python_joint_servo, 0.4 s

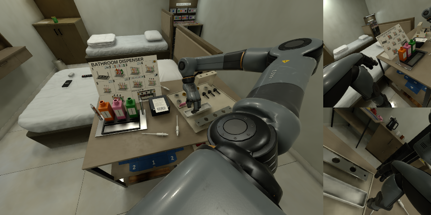R joints 61 105 -85 96 -61 99 20, 338 -441 112, 0 0 -100, -93 37 0, 60, tips 17 9 123, 27 85 125, 6 85 124, -13 40 67. L joints 54 64 -12 70 105 -95 -24, 617 356 304, -16 -30 -94, -68 72 -11, 96, tips 17 13 122, 29 -106 123, 6 -107 125, -18 -107 121. Torso joints 610. Base. Head -38 48. Camera 112 -48 564, 53 -41 -74, -62 -79 0
right.servo_j([1.059, 1.832, -1.481, 1.671, -1.069, 1.736, 0.356])
right.gripper.move(0.060)
right.move_thumb(0.017, 0.009, 0.123)
right.move_index(0.027, 0.085, 0.125)
right.move_middle(0.006, 0.085, 0.124)
right.move_ring(-0.013, 0.040, 0.067)
left.servo_j([0.946, 1.114, -0.211, 1.225, 1.835, -1.665, -0.411])
left.gripper.move(0.096)
left.move_thumb(0.017, 0.013, 0.122)
left.move_index(0.029, -0.106, 0.123)
left.move_middle(0.006, -0.107, 0.125)
left.move_ring(-0.018, -0.107, 0.121)
torso.move(0.610)
base.move(0.000, 0.000, 0.000)
head.move(-0.662, 0.837)

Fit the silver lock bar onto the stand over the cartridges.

right.servo_j([0.939, 1.978, -1.542, 1.647, -1.167, 1.651, 0.038])
right.move_index(0.027, 0.084, 0.125)
right.move_ring(-0.013, 0.040, 0.066)
left.servo_j([0.946, 1.114, -0.210, 1.227, 1.835, -1.665, -0.411])
